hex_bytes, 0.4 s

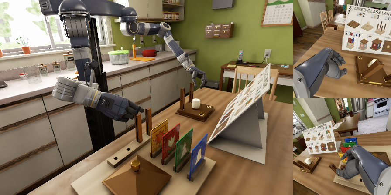R -52 262 529, 55 57 61, 75 0 -67, 22, tips 15 21 124, 15 72 125, 7 43 74, -10 40 66, -21 39 59. L 314 341 974, -19 73 -65, -96 -1 28, 16, tips 15 -31 124, 21 -62 126, 4 -62 125, -12 -63 122, -28 -65 109. Base. Camera 439, -2 39 92, 100 5 0

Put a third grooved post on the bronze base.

79B80685C800800800D177FE83F8008017C3801800800800800800800800800800800800800800800800D64800800800800800800800800800800800800800800800800800800
